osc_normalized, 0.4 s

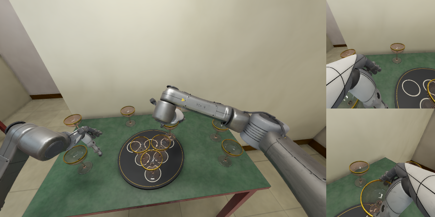R 668 29 182, 34 28 -90, 62 -78 0, 89, tips 10 -2 134, 25 105 137, 6 101 135, -11 102 131. L 483 341 187, 25 -39 -89, -83 -56 1, 104, tips 9 10 133, 25 -111 135, 6 -113 136, -12 -113 131. Base. Camera 142 11 659, 80 8 -60, 11 -99 0

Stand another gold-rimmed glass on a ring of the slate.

[-0.113, 0.467, 0.003, -0.004, -0.003, -0.269, -0.43, 0.000, 0.000, 0.000, 0.000, 0.000, 0.000, 0.000, 0.000, 0.000, 0.000, 0.000, 0.000, -0.125, 0.477, -0.027, 0.016, 0.012, 0.383, -1.00, 0.000, 0.000, 0.000, 0.000, 0.000, 0.000, 0.000, 0.000, 0.000, 0.000, 0.000, 0.000, 0.000, 0.000, 0.000]
